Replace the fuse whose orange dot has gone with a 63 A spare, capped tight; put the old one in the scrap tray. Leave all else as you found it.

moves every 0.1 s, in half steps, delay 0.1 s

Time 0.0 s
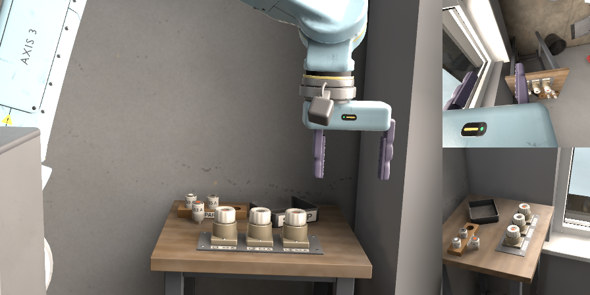C511 R534544433500600500400500504072e457467421

hold
R502500504
R505502518499500499500
R511504542496498499500
R515508570494498497500
R516512598494498497500e526516543
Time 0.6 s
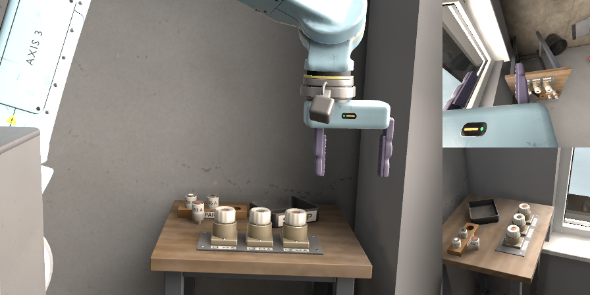C511 R536545439500600498400500503072e459467424

R514518625493496496500e532522551
R506526648493496496500e533528562
R493532666496496496500e531532571
R480538678500496497500e529538575
R464544680503498497500e525542577
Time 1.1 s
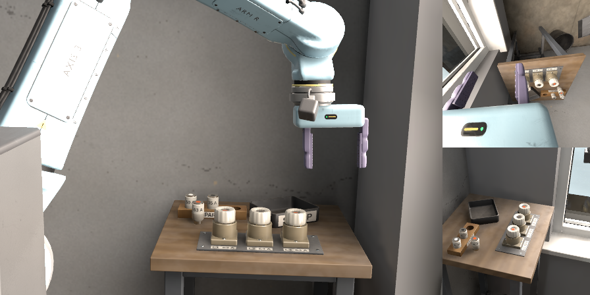C511 R536552482504600493400504499072e468476443

R448546677504498498500e521544575
R436546666506498500500e516544571
R432542644506500503500e510542563
R430538625507502504500e507542555
R436532601507504504500e504534544
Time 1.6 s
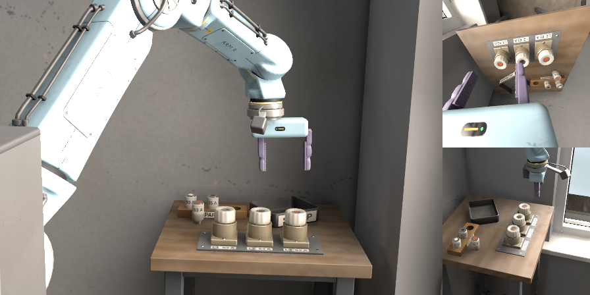C511 R521563521503600496400503499072e472486459

R449524572506502505500e503526532
R466516547504502504500e503516521
R484508523
R495500506
hold
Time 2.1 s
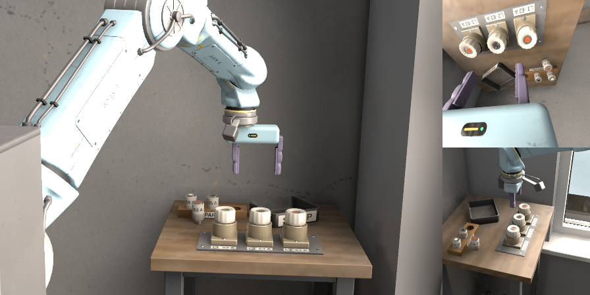C511 R511568536500600500400500501072e472492467

R501500499
hold
hold
R502504504500524500478
R505508510500552500500
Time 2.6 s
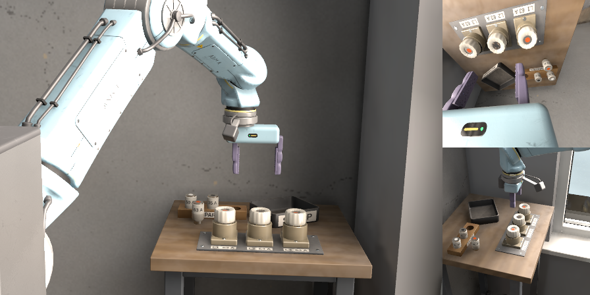C511 R511568536500600500400500508070e472492468

R512516514500580500500
R521522516503602500500
R528530514503614500500
R532532510500614500500
R534534507500614500500
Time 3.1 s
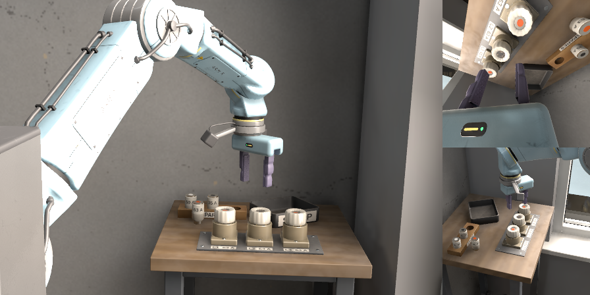C511 R516574539500600500438500578050e471497474

R536534502501614501500
R531534498501616501500
R529534494500616500500
R524534492500614500500
R522534488500614500500
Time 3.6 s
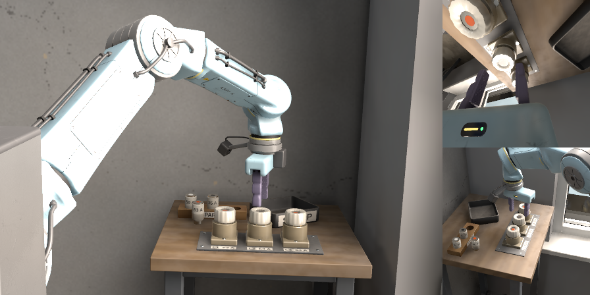C511 R525584538500600500549500587050e470508483

R518530484500616500500
R512528481503614500500
R507520477503614500500
R504514477500608500496
R499508480500592500500
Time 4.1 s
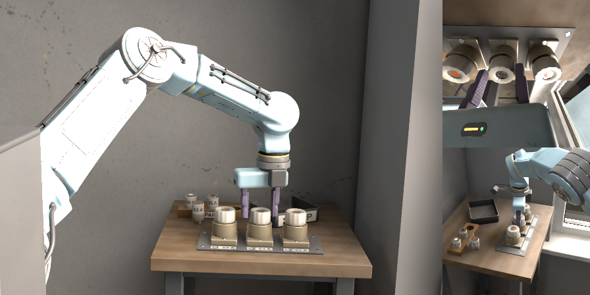C511 R528590534500600500600500508050e466512488

R494504489500564500460
R494500495500534500460
R496500499500510500460
R497500500
R497500500500498500460
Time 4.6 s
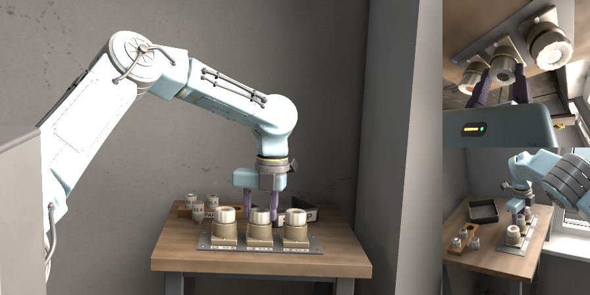C511 R527591531500600500595500468041e461513490

R497500500500500500490
R497500500500500500490
R499500501500498500490
hold
hold
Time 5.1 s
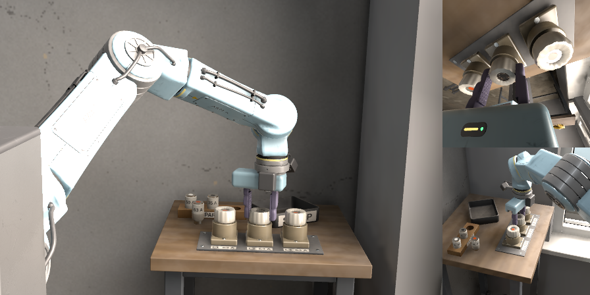C511 R527591531500600500595500468041e461513490

hold
R499500504500476500500
R500500508500446500500
R499500516500416500500
R497500519500394500500
R493500520499382499500
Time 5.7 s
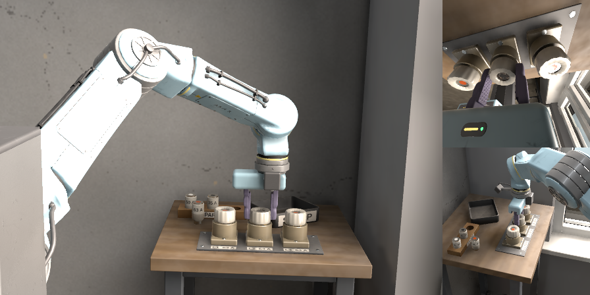C511 R527591533500600500600500503041e464512488

R490500518499380499500
R487500515499380499500
R484500512499380499500
R482500508499382499500
R480500504499382499500
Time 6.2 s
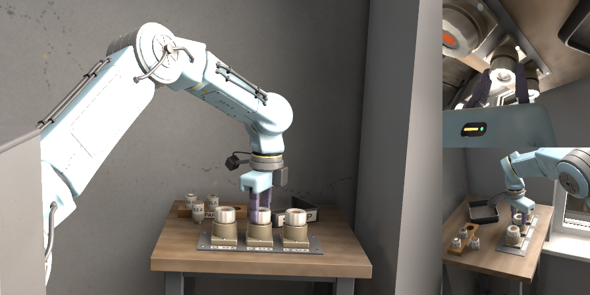C511 R524591538500600500542500591041e470509484

R480500498499382499500
R481500494499382499500
R484500491499382499500
R487500488499384499500
R489500485499384499500
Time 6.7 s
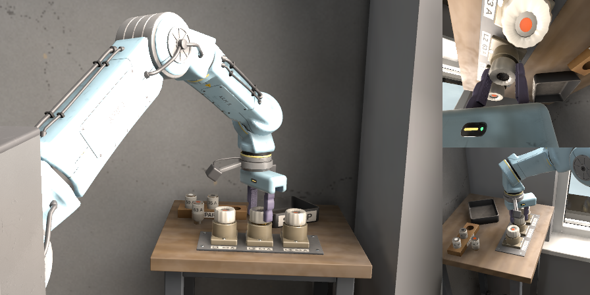C511 R518591537499600501429499571041e476503476

R492500482499380499500
R498500482500386497500
R503500481500386497500
R506500481500388497500
R510502482500386497500
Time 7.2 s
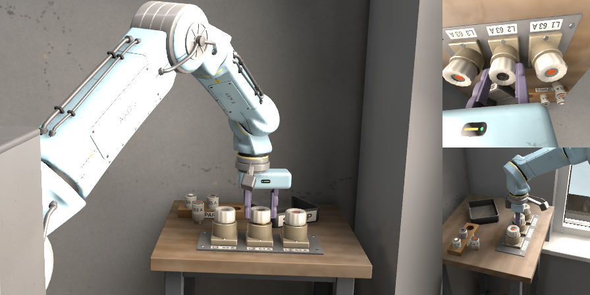C511 R517590532499600500402499480041e482500469

R513502485500390497500
R515502489500392497500
R518502492500394497500
R518502495500396497500
R518502498500404497500
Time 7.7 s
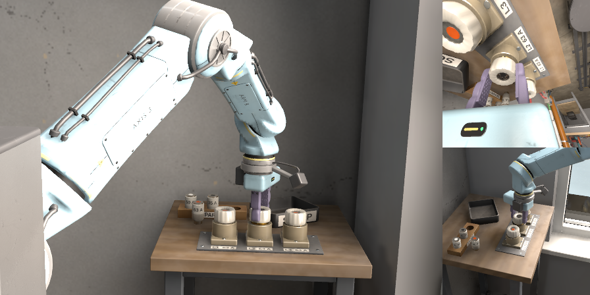C511 R521590528499600500476500403041e492501461

R514502499499422499500
R511502499499446499510
R506502497501472499509
R503502494501492499500
hold
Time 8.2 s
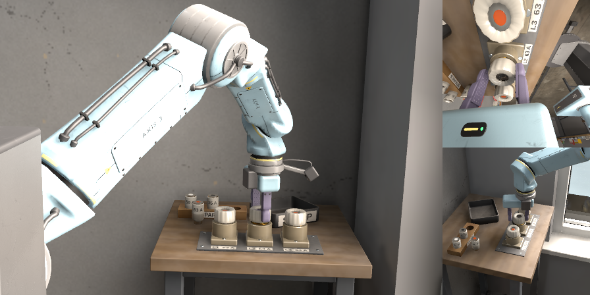C511 R524590528500600501528501404050e496502459

hold
hold
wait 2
R496500499500524500500
R489500498500552500500
R482498500500578500500
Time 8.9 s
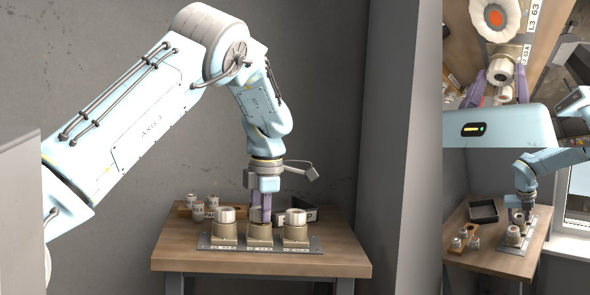C511 R523590527500600500516500401050e494501460

R480498501501594501500
R481500507501602501500e474490514
R481500510500604500500e473494518
R481500515500608500500
R484498518501610499500
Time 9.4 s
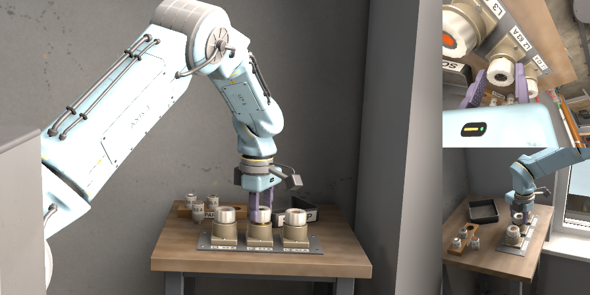C511 R518590528500600500440500420050e488499463

R490500520500612500500
R494500524501612501500
R500500524500612500500
R503500524500616500500
R508500524500616500500
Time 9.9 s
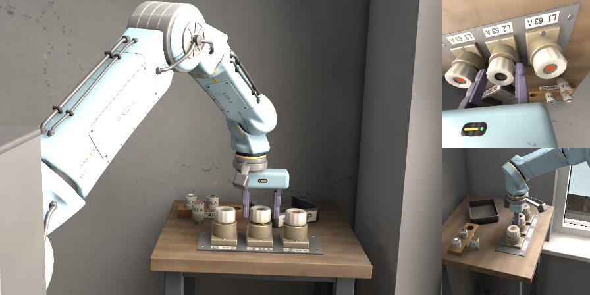C511 R516590534500600500403500523050e478501473

R514500521500618500500
R518500516501618499500
R521500513503616500500
R525500509501616501500
R526500501501616501500
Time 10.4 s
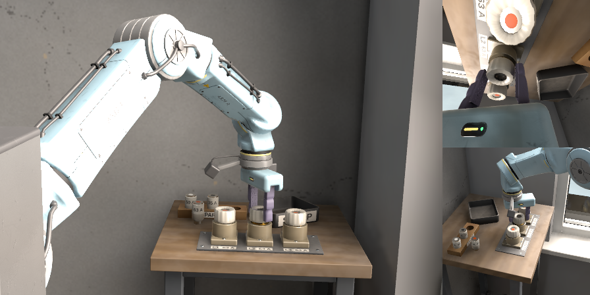C511 R521590539500600501477499597050e472507481

R522500496500618500500
R522500490500616500500
R521502486501618501500
R519500482501618501500
R512500478500616500500
